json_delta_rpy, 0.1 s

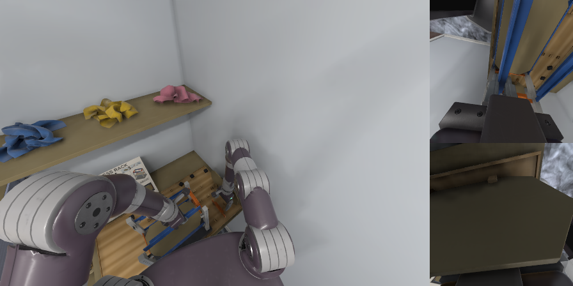R 387 -199 73, -7 21 -97, -94 -34 0, 91. L 275 33 325, 9 -24 -97, 94 35 -1, 15. Base. Camera 20 -27 987, 68 -23 -69, -32 -95 0

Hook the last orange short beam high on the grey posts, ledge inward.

{"right": {"position": {"x": -0.3, "y": 1.2, "z": -7.7}}, "left": {"position": {"x": -2.5, "y": -0.9, "z": -1.2}, "rotation": {"roll": 0.0, "pitch": 0.1, "yaw": 0.7}, "grip": 0.00}}
